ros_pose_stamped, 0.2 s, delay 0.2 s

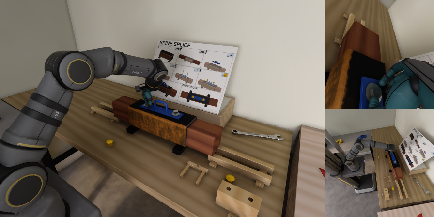R 598 72 953, 0 0 -100, 54 84 0, 13, tips 14 21 90, 14 58 92, 6 36 61. Base. Camera 18 -418 1348, 72 50 -48, 57 -82 -2
pose: {position: {x: 0.5976, y: 0.0720, z: 0.9528}, orientation: {x: 0.284, y: 0.959, z: -0.002, w: 0.000}}
gripper: {position: 0.0135}
thumb: {thumb_x: 0.0141, thumb_y: 0.0209, thumb_z: 0.0902}
index: {index_x: 0.0142, index_y: 0.0577, index_z: 0.0918}
middle: {middle_x: 0.0056, middle_y: 0.0361, middle_z: 0.0613}
base: {forward: 0.0000, left: 0.0000, turn_left: 0.000}

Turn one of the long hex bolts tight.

pose: {position: {x: 0.5967, y: 0.0713, z: 0.9517}, orientation: {x: 0.279, y: 0.960, z: 0.000, w: -0.002}}
gripper: {position: 0.0091}
thumb: {thumb_x: 0.0146, thumb_y: 0.0249, thumb_z: 0.0902}
index: {index_x: 0.0147, index_y: 0.0537, index_z: 0.0918}
middle: {middle_x: 0.0056, middle_y: 0.0363, middle_z: 0.0622}
base: {forward: 0.0001, left: -0.0001, turn_left: 0.000}
